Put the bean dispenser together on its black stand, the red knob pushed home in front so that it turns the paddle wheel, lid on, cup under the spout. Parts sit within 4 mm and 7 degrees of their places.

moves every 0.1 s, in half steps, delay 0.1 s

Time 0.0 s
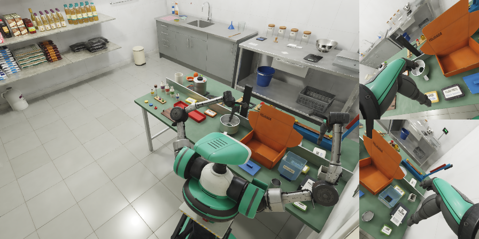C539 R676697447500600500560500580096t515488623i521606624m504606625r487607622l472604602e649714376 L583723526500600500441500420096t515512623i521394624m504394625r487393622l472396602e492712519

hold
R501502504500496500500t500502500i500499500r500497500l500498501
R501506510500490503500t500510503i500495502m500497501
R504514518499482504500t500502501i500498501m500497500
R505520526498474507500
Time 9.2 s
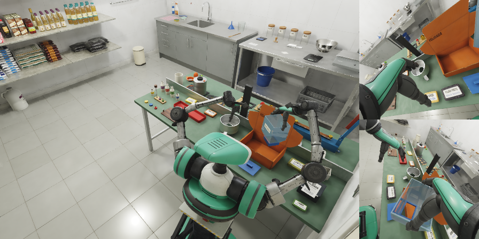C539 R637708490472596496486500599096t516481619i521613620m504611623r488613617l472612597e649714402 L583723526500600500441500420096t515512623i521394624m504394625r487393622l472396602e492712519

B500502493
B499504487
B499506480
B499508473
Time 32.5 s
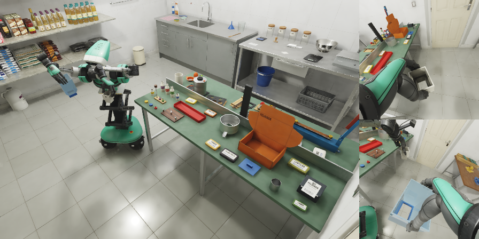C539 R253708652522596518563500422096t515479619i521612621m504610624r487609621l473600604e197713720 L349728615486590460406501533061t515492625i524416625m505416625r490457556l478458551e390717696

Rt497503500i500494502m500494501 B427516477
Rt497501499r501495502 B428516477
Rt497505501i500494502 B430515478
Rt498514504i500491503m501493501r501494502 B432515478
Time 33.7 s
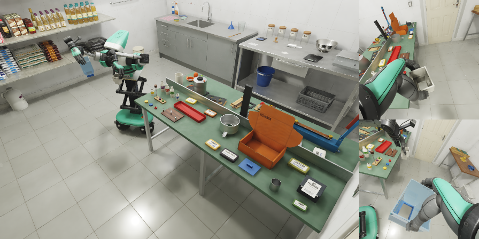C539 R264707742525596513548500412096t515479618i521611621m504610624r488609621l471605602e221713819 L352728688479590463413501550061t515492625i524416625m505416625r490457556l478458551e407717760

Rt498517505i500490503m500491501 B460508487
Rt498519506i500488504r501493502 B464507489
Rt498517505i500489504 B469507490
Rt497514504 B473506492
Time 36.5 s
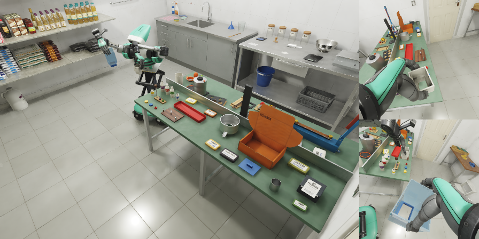C539 R312708796526596511540500408096t515479618i521611621m504609624r488609621l472602604e276713877 L395728734476590465418501557061t515492624i523416625m506416625r490457556l478458551e456717802

Rt499521506i500488504m500491501l499501499 B461537496
Rt499516505i500490503 B459538496
Rt497512503i500490503 B458539497
Rt496509502i500491503m501492501 B457540496
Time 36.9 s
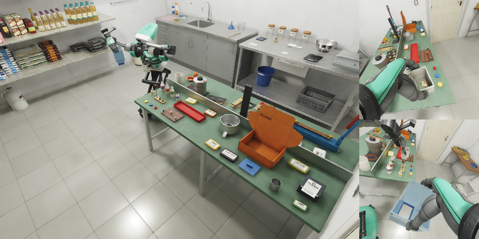C539 R331708807526596511539500408096t516481619i521612621m504610624r488610621l472602604e297713888 L414728744476590465419501558061t515492624i523416625m506416625r490457556l478458551e476717811

Rt495506501i500493503m501493501 B457541496
Rt495504500m501491501l499502499 B456542496
Rm501492501 B455543496
Rt497504501i500494502r501494502 B454543495
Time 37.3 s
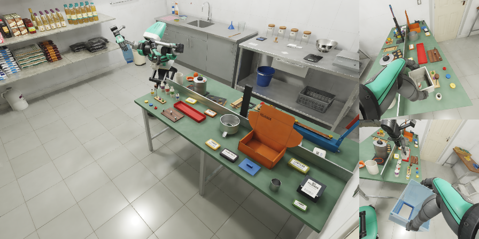C539 R353708818527596511538500407096t515480619i521612621m504610624r488610621l472602604e320713900 L435728755475590465419501559061t515492624i523416625m506416625r490457556l478458551e498717821

Rt498509503i500494502 B453543495
Rt499512504i500493502m501492501r500494502l499500500 B453544496
Rt499513504r500493502 B453545496
Rt498510503 B453545496
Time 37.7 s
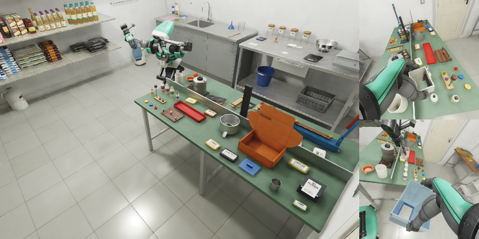C539 R377708831527596510536500407096t515480619i521611621m504610624r488610621l472603603e344713913 L458728766475590466420501560061t515492624i523416625m506416625r490457556l478458551e521717831

Rt497508502r501492502 B452544495
Rt496506501i500492503 B452544495
Rt496505501i500493503 B453544496
Rt496505501 B453544496
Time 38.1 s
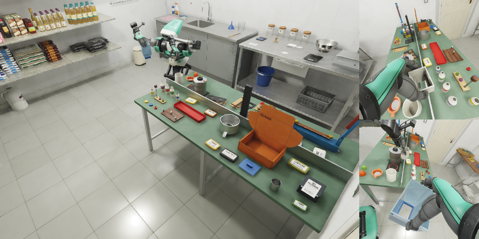C539 R401708843527596510535500406096t516480619i521612621m504610624r488610621l472602603e370713925 L481728777474590466421500561061t515492624i523416625m506416625r490457556l478458551e546717842

Rt496507502l499501499 B453544496
B454543496
B455543496
Rt497506501m500493501r501494502l499502499 B456542495
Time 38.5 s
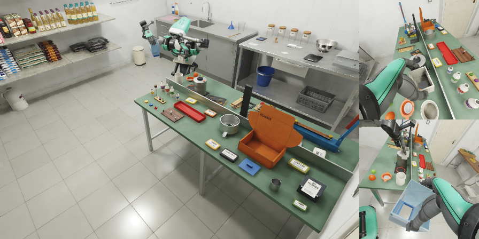C539 R425708854527596510534500406096t515479618i521611622m504610624r488609621l472602604e395713937 L505728788474590466422501562061t515492624i523416625m506416625r490457556l478458551e570717851

B456541495
B457540496
Rt498509503r501493502 B458539497
Rt499513504i499492502m501491501l499500500 B460538497
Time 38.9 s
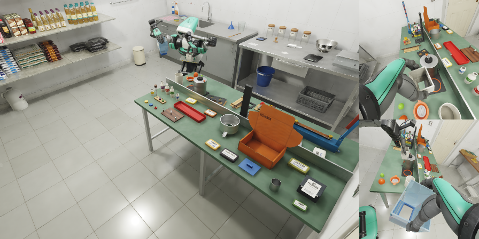C539 R448708865527596509533500406096t515479618i521611622m504609624r488609621l472603603e419713948 L526728797473590467423501563061t515492624i523416625m506416625r490457556l478458551e592717860

Rt499514505i499492503r501492502 B461536496
Rt498512503 B463535496
Rt496510502i500492503m501490502 B464534497
Rt495506501i500493503m501492502r501492502 B465533497
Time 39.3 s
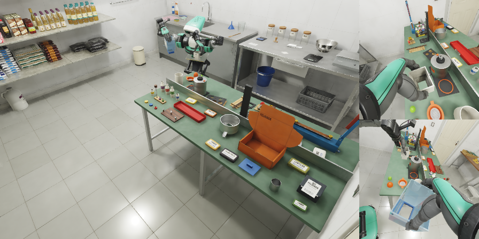C539 R468708874527596509532500405096t517480619i521612621m504610624r488610621l472602603e440713958 L546728806473590467423500564061t515492624i523416625m506416625r490457556l478458551e613717868

Rt495504500i500493502m501493501 B467531497
Rt495503500m501492501r501493502 B469529497
Rt496503500i500495502m501494501r501494502l499501499 B471527497
Rt498509503i500494502m501494501 B472526497
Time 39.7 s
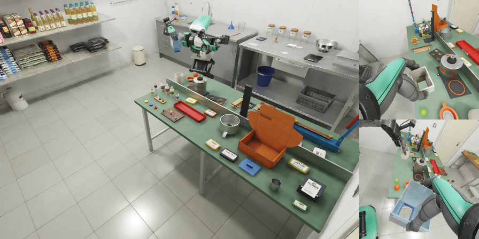C539 R486707882527596509531500405096t515479618i521611622m504609624r488609621l472602603e458713965 L563728813473590467424500565061t515492624i523416625m506416625r490457556l478458551e630717874

Rt499518505i500491503m500492501r501494502l499502499 B474524498
B477522498
Rt498514503m501490501r501492502 B479520498
Rt496509502i500490504r501490502l500499500 B481518498
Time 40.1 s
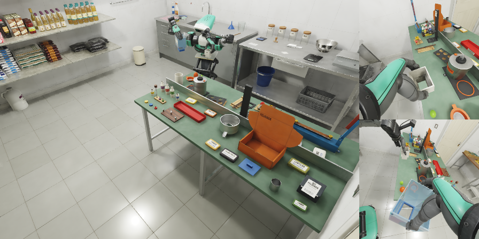C539 R500707888527596508530500405096t516482620i521612621m504611624r488611621l472603603e472713972 L576728818472590467424500565061t515492624i523416625m506416625r490457556l478458551e644717879

Rt495507501i500491503m501489502l500499500 B483515499
Rt495505501r501491503l500501499 Li500513499m499512498 B485513499
Rt495505501i500493503m501491502r501493502l499504498 B487512499
B490510499
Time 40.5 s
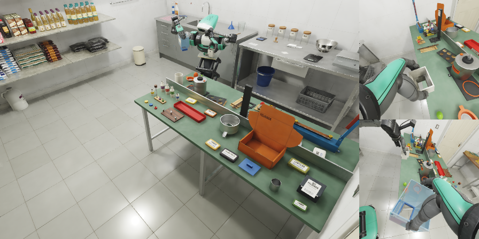C539 R509708891527596508530500405096t516480619i521612621m504610624r488610621l472604602e482713976 L585728822472590468425500566061t515492624i524416625m506416625r490457556l478458551e653717882

Rt496507501m501492501l500501499 B493507499
Rt497506501i500494502m501493501l501498501 B495505499
Rt497505501i500495502r500494502
Rt498507502l500501500 B499502500
